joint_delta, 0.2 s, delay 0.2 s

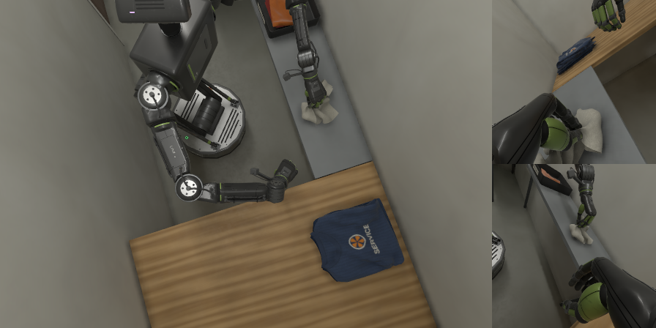R joints 80 48 -88 73 118 -63 -63, 545 -233 106, 0 0 -100, 20 98 0, 24, tips 15 27 125, 21 66 125, 4 66 125, -13 67 122, -28 68 109. L joints 75 44 -97 95 52 -27 31, 561 109 57, 18 -14 -97, -75 62 -23, 0, tips 15 -37 125, 20 -50 125, 7 -50 127, -12 -48 122, -27 -49 109. Torso joints 396. Base. Camera 450 -398 1218, -5 12 -99, 92 40 0

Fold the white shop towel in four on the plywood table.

R499500500500500501499500 L595509478517635457430500t506462481i499521490m498513493r500501500l500500500
